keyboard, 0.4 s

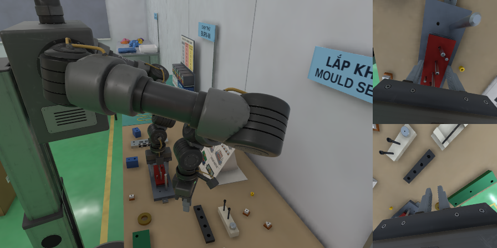R 3 585 539, 0 100 0, -27 0 -96, 16. L -123 682 822, 0 100 -1, 97 0 25, 54. Base. Camera 728, 0 46 89, 100 0 0

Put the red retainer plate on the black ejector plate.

L> r2 z10
